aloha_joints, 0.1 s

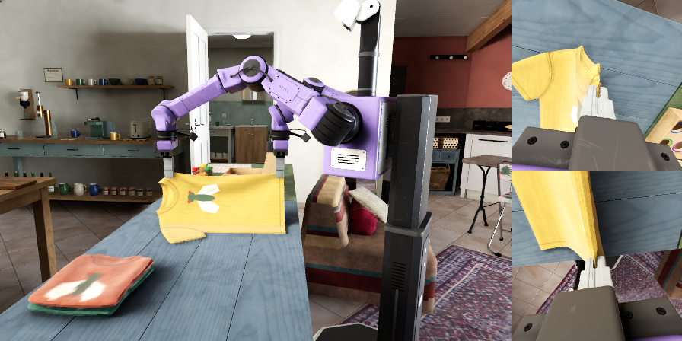R joints 114 -9 79 98 -43 -88 94, 295 165 964, 3 -3 -100, 56 -83 4, 4. L joints 126 -1 -23 67 44 -74 30, 616 381 962, 3 -4 -100, 55 -83 5, 4. Torso joints 735. Base. Camera -289 1184 1197, 55 -82 -19, -83 -56 0
[2.203, -0.014, -0.408, 1.166, 0.774, -1.288, 0.517, 0.04, 1.991, -0.160, 1.384, 1.717, -0.754, -1.540, 1.646, 0.04, 0.735, 0.000, 0.000, 0.000]

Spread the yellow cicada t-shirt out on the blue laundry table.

[2.280, 0.011, -0.420, 1.202, 0.789, -1.323, 0.543, 0.05, 2.045, -0.142, 1.426, 1.709, -0.673, -1.630, 1.609, 0.04, 0.735, 0.000, 0.000, 0.000]
